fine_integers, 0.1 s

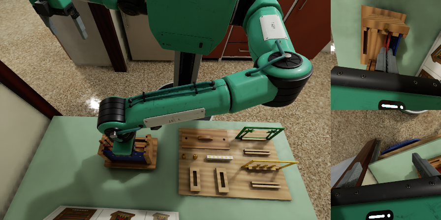R 345 -388 336, 0 0 -100, 0 100 0, 110. L 625 -81 136, 0 0 -100, 98 21 0, 2. Base. Camera 768 82 656, -51 -15 -85, -25 97 -2
34466,-38752,33601,2,-31397,-20,11000,62546,-8147,13564,19689,24429,27,198,0,0,0

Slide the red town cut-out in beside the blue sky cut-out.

34503,-38776,33593,1,-31398,-11,11000,62506,-8128,13247,19687,24435,22,1698,1,10,-2
